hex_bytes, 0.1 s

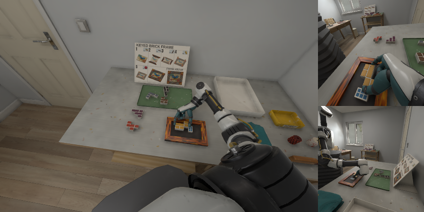R 146 622 379, -12 71 -70, -99 -2 15, 48, tips 15 6 125, 15 92 125, 7 45 63, -10 42 56, -22 41 51. Base. Camera 663, 1 77 64, 100 -1 0

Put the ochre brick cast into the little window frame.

7EE8058177FE808818A9D800800800800800800800800800800800800800800800800800800
